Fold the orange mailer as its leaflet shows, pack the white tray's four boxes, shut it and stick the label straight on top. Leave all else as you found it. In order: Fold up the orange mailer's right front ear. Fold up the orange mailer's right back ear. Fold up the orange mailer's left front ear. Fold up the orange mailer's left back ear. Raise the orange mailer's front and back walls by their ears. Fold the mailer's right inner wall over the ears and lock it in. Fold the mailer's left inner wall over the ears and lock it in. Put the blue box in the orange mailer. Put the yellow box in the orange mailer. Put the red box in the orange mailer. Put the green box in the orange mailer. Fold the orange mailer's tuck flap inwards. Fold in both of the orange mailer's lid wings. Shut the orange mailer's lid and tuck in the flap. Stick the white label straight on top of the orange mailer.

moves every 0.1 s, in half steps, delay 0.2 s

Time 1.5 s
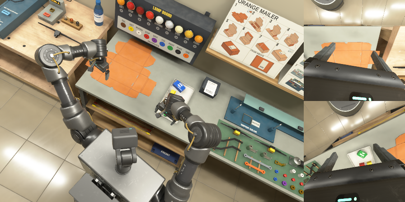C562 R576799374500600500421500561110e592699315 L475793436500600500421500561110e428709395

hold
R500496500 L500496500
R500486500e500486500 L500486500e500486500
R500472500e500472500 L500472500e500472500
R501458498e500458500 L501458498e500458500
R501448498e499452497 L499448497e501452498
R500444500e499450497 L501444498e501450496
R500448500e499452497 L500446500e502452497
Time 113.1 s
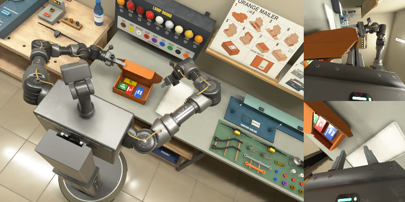C562 R582806437478597510574510567055e609712375 L514796458593499464483410460002e395771450

R507494526509440501500 L500516500491498506500
R505496518504468501500 L496504495453498520500
L497494491429500527500
L496488492420500531500
L496482495419500532500e488500497
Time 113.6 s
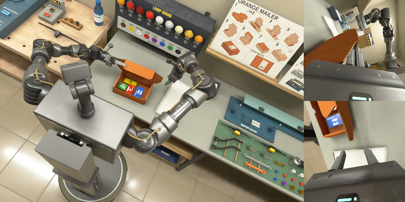C562 R583804443474596505535505594055e604712380 L514797458594499465483411457002e394772450

R502502501 L498478499420502531500e491496499
L500482500436502525500
L500492500464500515500
hold
hold
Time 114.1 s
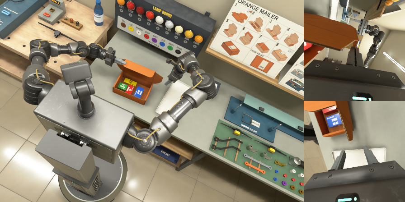C562 R584804443474596505535505593055e604712380 L513791458594500465506401516002e392771449

hold
R500500500500500500480 L500506500497500501533
hold
L500504500500500500500
hold
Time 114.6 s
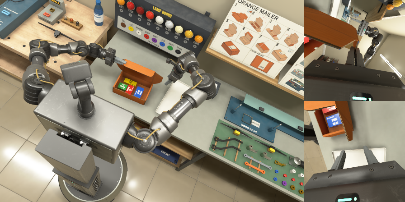C562 R584804443474596505535505593046e604712380 L513791458594500465506402517018e392772449

hold
hold
R497500501501500498500 L476502508506504502500
R494502501 L434504521520514506500
R489500502 L408510530541526510500
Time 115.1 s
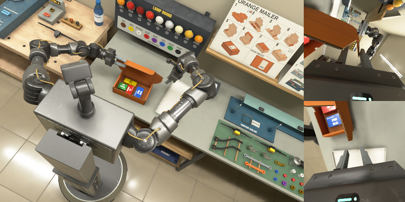C562 R584804443474596505535504593035e604712380 L512791458593501464507401516035e391771449

R486500503503500499500 L411516530563540513500
R489500502 L436518525569546515500
R493502500 L463516519562542515500
R493502500 L483516515555538515500
R489502502501500498500 L487518513556536513500
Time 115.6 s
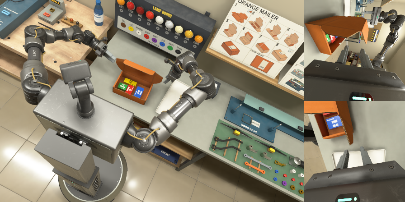C562 R581804444475597507535503593035e604712380 L494795465578531446514407467035e392747457

R486500503 L486518517561540514500
R487500501503500499500 L488520518565542514500
R490500501 L491518521567544515500
R493502500503500499500 L494518520566542517500
R492502502 L497516519562540515500e555434493
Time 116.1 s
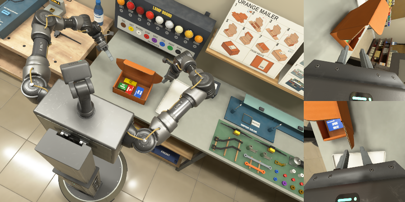C562 R578804444475597508535501593035e604712380 L491800469554567449503438422035e408724460

R489500502 L497516519556536513500e540456493
R486500503503500499500 L502516518554536512500e538470494
R486500503 L511516517561538514500e539476495
R489500502 L526514508556536513500e548478493
R490500501 L544510495544528510500e555484493
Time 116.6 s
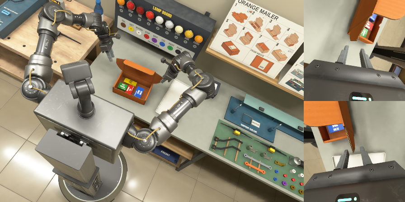C562 R575805445476597510535499594035e604712381 L492804474532592476478483404035e420712458

R493502500501500498500 L543508490524516507500e550488493
L526504493512508503500e529494495
hold
hold
hold
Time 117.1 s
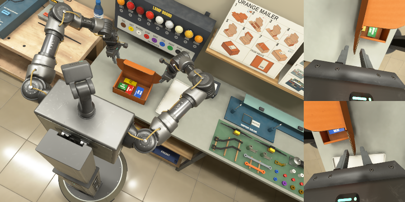C562 R574805445477597510535499593035e603712381 L499805473525597493464502407035e429710457

hold
hold
hold
R501500498
hold
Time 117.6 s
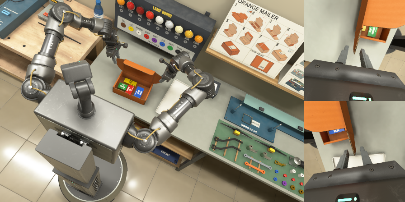C562 R574805445477597510535499594035e603712381 L499805473525597493464502407035e429710457

hold
hold
R500500500500500500465 L500500500500500500465
hold
hold
R500500500
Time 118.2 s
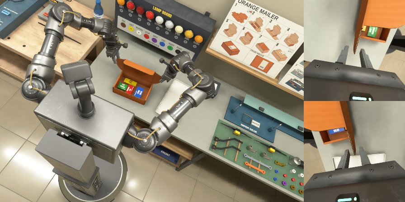C562 R574805445477597510535499593008e604712381 L499805473525597493464502407022e429710457

hold
hold
R498500496502510501500 L499500494500490500500
R492502490502528501500 L497500486498472499500
R488504482501546503500 L495500478498454499500
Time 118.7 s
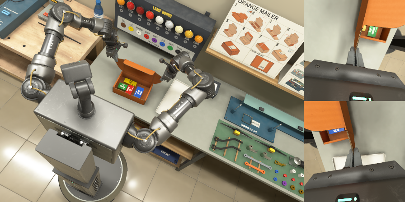C562 R574805445477597511537498593002e604712381 L499805473525597493466502406002e428710457

R483504479501556503500 L497500472498444499500
R479504477501562503500 L499500468498436499500
R474504478501568503500 L505500467498430499500
R471504478501570503500 L508502467498430499500e516498498
R470506480502570504500 L512502464499430497500
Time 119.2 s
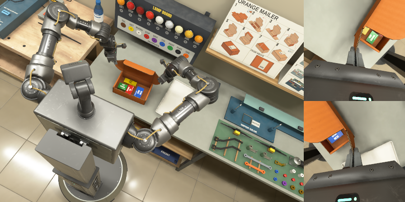C562 R570805440484596522576498565002e610715375 L498806466526596506515502401002e424711458

R466506482505568503500 L514502464502428497500
R465508484508568503500 L518504466503428495500
R462510485511568502500 L520506466507430493500
R462514485516566501500 L520510463512434489500
R462518485523562501500 L518514462517436485500e595502476
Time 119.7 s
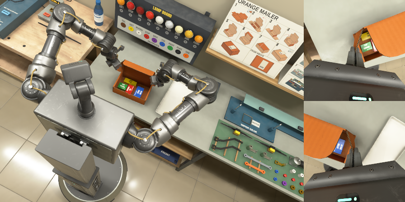C562 R563806436500594533599497511002e607716378 L501806458521595525569503428002e435711456

R463522483526558500500 L517518463521440483500
R467526481528548502500e433512561 L516522465522450481500e610508460
R474530478526532500500e431512557 L508526469523466484500e606506452
R481534478524518497500e429508554 L500530474520482487500e594508452
R488538478521506494500e429518549 L494532477520494492500
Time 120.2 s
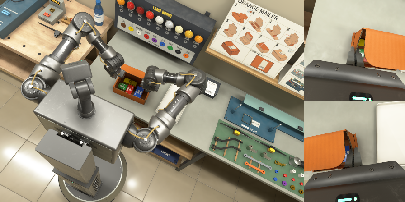C562 R555810432518584551594500466002e593718392 L504811450518584550594500466002e460713448

R493538478517498492500e427522545 L492534480521502494500e581532453
R496540481517494489500e412526550 L492534483521506497500e584530443
R497532486511494491500e419518540 L493528488517506499500e572522445
R498522492503496495500e455510518 Le541510467
hold
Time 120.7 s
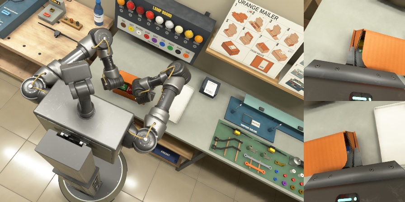C562 R553818427524571566594500466003e572723404 L503818445524571566594500466002e481719434

R498508499
L500502500
hold
R498508499497500501518
hold
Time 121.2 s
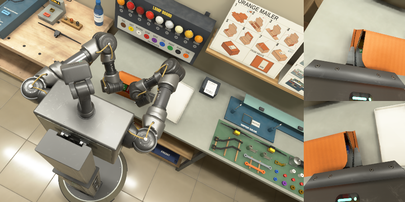C562 R553818427524571567594499467002e570723405 L503818445524571566594501466002e483719433

hold
hold
R499498494496500502500
R494490470487500506500e517468489
R487482443475500510500e524444482
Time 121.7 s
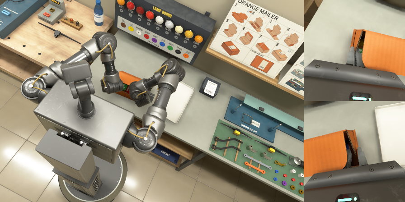C562 R553819426524572565594500467020e570723405 L502818445524572566594501465002e483719433

R477468430468500512500e531430475
R469456434464502515500
R465444448461502515500
R461434465462502518500
R454428494466508523500
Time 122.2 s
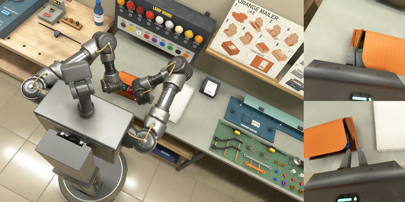C562 R547810412516588544594500465020e578707398 L502818445524572566594501465002e482719433

R448430521470514528500
R451448549475516527500
R458470563483514522500e508492491
R467492572490512515500
R473508566495510511500
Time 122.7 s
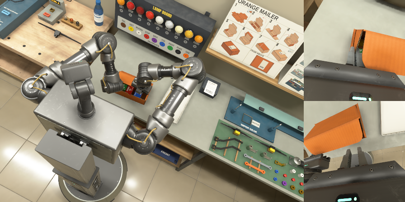C562 R536796418500598522589510455020e586696389 L502818445523572566594501466002e483719433

R483524544
R493534522
R499526504
hold
hold
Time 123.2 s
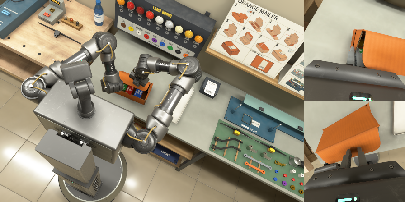C562 R532801428496598520586513451020e583701393 L502818445523571566594501466002e483719433

hold
L500502500497502501518
hold
hold
hold
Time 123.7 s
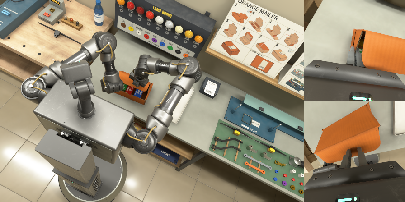C562 R532801428496598520586513451020e583701393 L502818445524572565594501465009e482719433

L502500501500500500500
hold
L497496491496498502500
L484490463482496505500
L468482447471496507500
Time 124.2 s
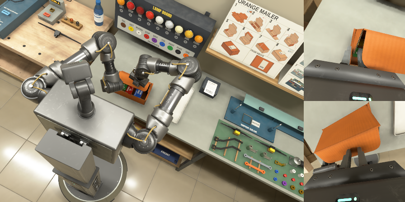C562 R533801428496598520586513451020e583701393 L502819445523572565594501465020e482718434

L452474461465496510500
R498504499 L448468492461498512500
R496512495503500499500 L459464530458500516500
R494520491507502497500 L478462562457500515500
R493524488512502496500 L508462582455500513500
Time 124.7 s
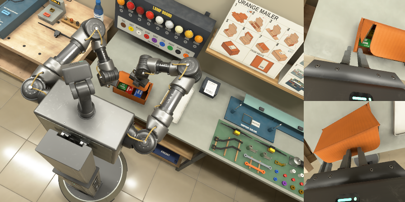C562 R532802427496598521586514451020e583702393 L493812439514590542595501467020e460707447

R496524488515502496500 L533464584458502513500e426488521
R497524486518502495500 L555472570463504512500e494498501
R499526487518502495500 L574484544469504511500e547508488
R498526489516502494500 L593502511478506507500
R498520492512500496500 L606516489485506504500
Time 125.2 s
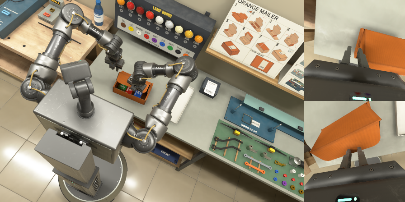C562 R531807424501594533586516452020e579706397 L501805457503599510594500466020e446705452

R498510496508500498500 L608524475491508503500
R500504500503500499500 L593532475493506503500
R500502500 L562550483496504502500
L526558493
L506540499
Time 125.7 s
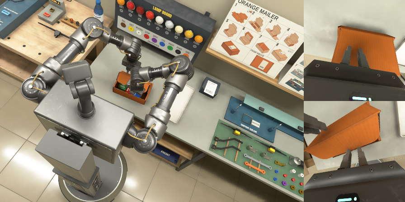C562 R531810423503592539586517452020e576708399 L524812452500600500592500461020e469715443

L498518499
hold
hold
hold
hold
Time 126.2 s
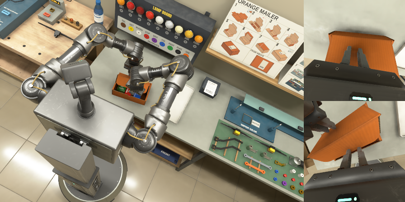C562 R531810423503592539586517452020e576708399 L526816453500600500592500461020e471718443

R501510496 L496506495
R498520489 L495510489
R497528486 L494514487
R498526489 L495512489
R499518494 L496510492
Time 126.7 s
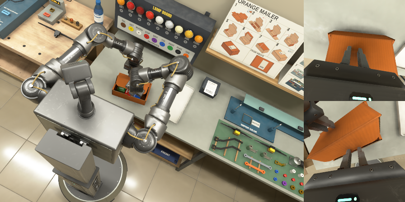C562 R530813421503592539586517452020e576711400 L525818452500600500592500461020e470719443

hold
hold
hold
R501510498500498500500 L496508495
R501522496500496500500 L496510492
R501524498500496500500e502522504 L496512492
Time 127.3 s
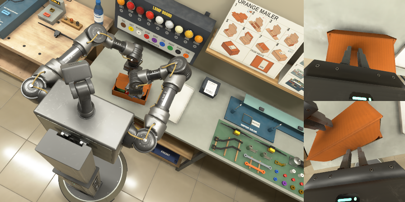C562 R530817420503592539587517453020e575713401 L525819451500600500592500461020e470720443

R504520505500496500500e504514501 L497510493
R507510514500494500500 L496506495
R508506520500494500500
R509502523500494500500 L498504496
R506502521 L496506495
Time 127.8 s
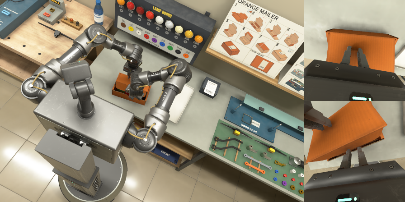C562 R531820422501592538589517457020e578717400 L525820450500600500592500461020e470720443

R503504514 L496508495
R501510506 L496512492
R500516500 L495516489
R499518494 L495518489
R497518491503500499500 L495520489
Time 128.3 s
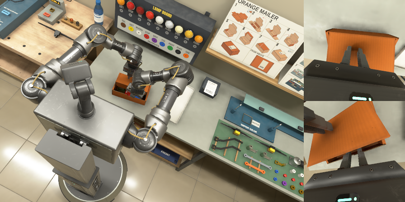C562 R532822424500592538589517459020e580720400 L525821449501600501592500461020e470721444

R496516485 L495520489
R497508491
hold
hold
R501498503
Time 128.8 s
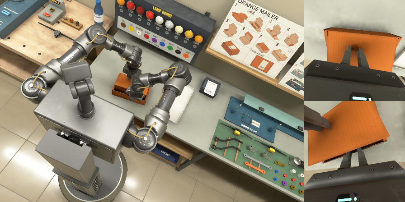C562 R531826421501592539590517459020e579723401 L524823448501600500592500461020e470722444

hold
R499498490500500500520 L495510497499496502500
R499494468 L489514498499488502500
R508488448 L487520498499486502500
R523478436502500501500 L488526499
R555478450503506507500 L491524499
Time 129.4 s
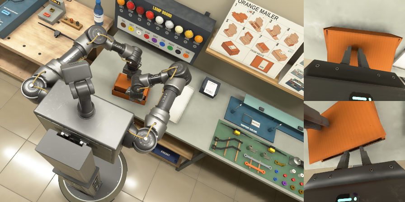C562 R531825416501592539590517459040e578722401 L524824448500600500594499467021e469724444

R589480482506514516500e644502408 L496522499
R615486511508522524500 L496520499
R627486522510524528500 L497518501
R629484523510526528500 L497514501
R630482524512528529500 L497512501
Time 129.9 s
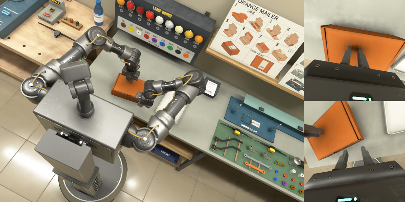C562 R550820411494590543582529451040e611724375 L523828447500600499595500467020e470727445

R632482525512528529500e582528322 L497506501
R637486526512528529500e553522343 L497486501e498480499
R638486524512528529500e533518366 L494464501500498500500
R635488520513528528500e520518393 L482448502500492500500
R633488516513528528500e512518417 L471446505500490500500
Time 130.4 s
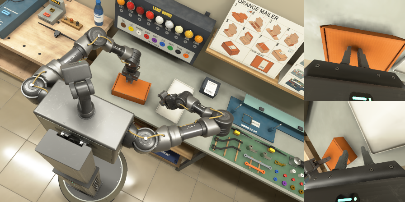C562 R586816417483582555556554437040e631731333 L523825448500600500595500468020e469724444

R634492514512528529500e505516434 L465454513500490500500
R637496514512528529500e501518451 L470464523498494499500
R638500512512528529500e501516469 L475472531498496499500
R638500512513528528500 L480478530
R639500511512528529500 L488488518
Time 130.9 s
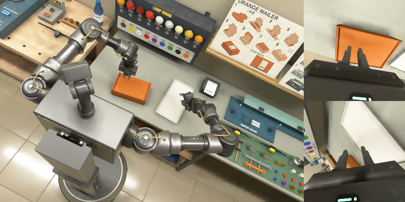C562 R617814420479572566527570434040e632735318 L516815451500600500597499474020e461715448

R638500509512528529500
R638500509512528529500
R636502511511528527500 L500500500
R625504518511526524500
R602512527510522521500
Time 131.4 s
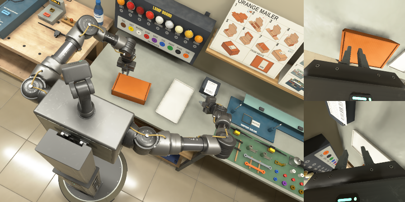C562 R652814423479559578493579439040e632743322 L514813454500600500597499474020e459714449

R554526545506514513500
R517534554503506507500
R497522541
R496508517
hold
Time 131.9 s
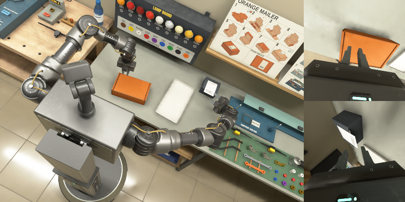C562 R669819431482552584475580445040e627756339 L514813454500600500597500474020e459714449

hold
R499500502
hold
hold
L499500502
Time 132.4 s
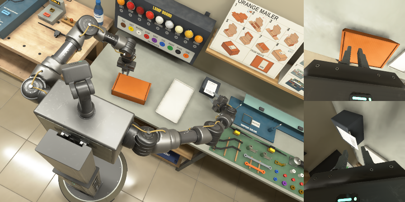C562 R669820432482552584475580445040e627756339 L514813454500600500597500474020e459714449

hold
hold
hold
R497510515
R496518531498502499500
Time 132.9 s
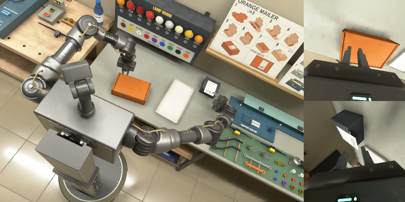C562 R668820432482552584475580445040e627756339 L514813454500600500597500474020e459714449

R493524539
R493522536
R493520532
R494516527
R496512517
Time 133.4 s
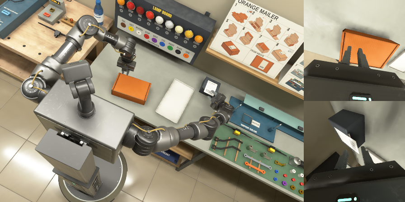C562 R667825440483552583475580445040e621763351 L514813454500600500597500474020e459714449

hold
hold
hold
hold
hold
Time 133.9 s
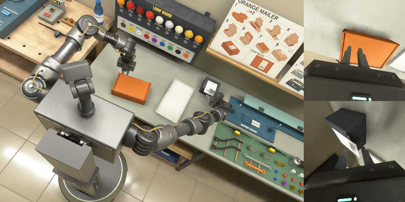C562 R667826442483552583475580445040e618766356 L514813454500600500597500474020e459714449

R499498502
R498498503
hold
hold
hold
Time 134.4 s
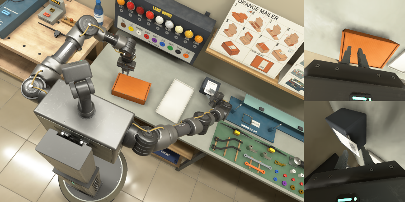C562 R667826443483552583475580445040e618766356 L514813454500600500597500474020e459714449

R498500499500500500460
hold
hold
hold
hold
hold
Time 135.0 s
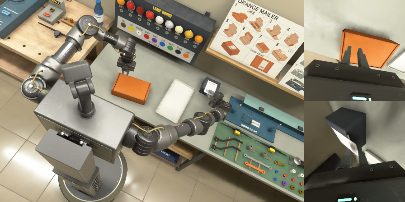C562 R666826443483552583475580445010e618765355 L514813454500600500597500474020e459714449

hold
R498520496
R498516496
R498498496
R497476493
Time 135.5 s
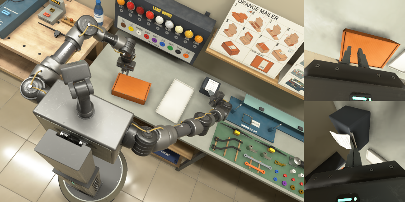C562 R667823443484550585476582447000e619765354 L514813454501600500597499474020e459714449

R494450487
R491430482
R484424477
R478428478500498500500
R462440482e524438439
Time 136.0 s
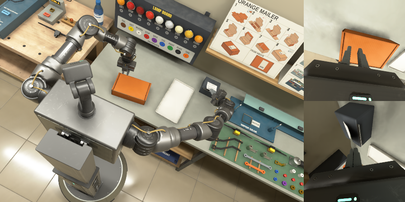C562 R665812440484552584475580445000e628750341 L514813454500600500597500474020e459714449

R438456485500496500500
R408474490
R386488494500496500500
R374496498499494502500
R371500499
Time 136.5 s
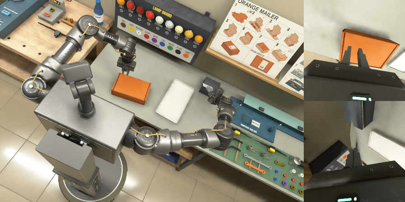C562 R648802437482552583476580445000e632740326 L514813454500600500597500474020e459714449

R373500500500494500500
R374502498500494500500e501496491
R373500500502494501500e499496504
R373500500
R371500499500494500500
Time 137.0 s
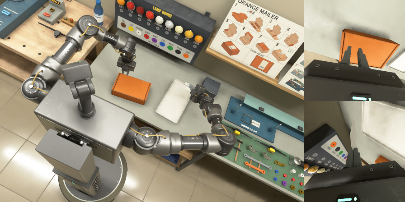C562 R617802437479552582479580444000e632739322 L514813454500600500597500474020e459714449

R374500498
R374500498500494500500e495504540
R376500499499494502500
R374500498499494502500
R374500498500496500500
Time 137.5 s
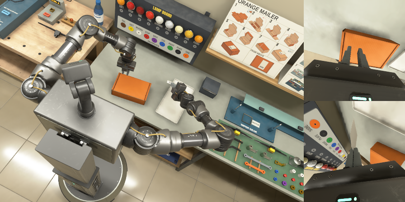C562 R585802437475552581481580443000e631740330 L514813454500600500597500474020e459714449

R374500498500496500500
R377500498500496500500e476518580
R376500499500494500500e467518591
R372500497e460522596
R374500498500496500500e451526599
